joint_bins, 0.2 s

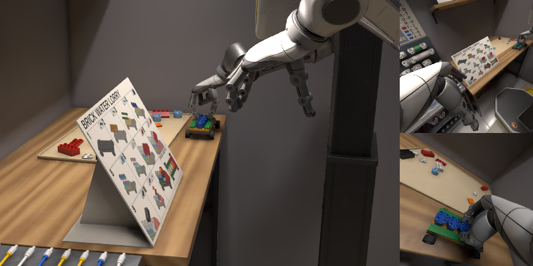R joints -25 47 -24 123 1 -48 50, 373 -369 60, 0 4 -100, 100 -6 0, 23, tips 15 30 133, 26 69 135, 6 69 134, -11 47 60. L joints -56 20 83 136 117 -103 -27, 29 500 344, -7 -33 -94, -98 19 0, 104, tips 9 10 133, 25 -112 135, 6 -113 135, -11 -113 131. Torso joints 874. Base. Camera -87 1430 578, 24 -92 -30, -97 -26 2

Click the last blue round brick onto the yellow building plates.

127 129 129 130 128 127 128 19 126 108 138 130 138 132 128 136 132 128 128 128 128 128 128 128 128 128 128 255 128 128 128 128 128 128 128 128 128 128 128 128 128 128 128 128
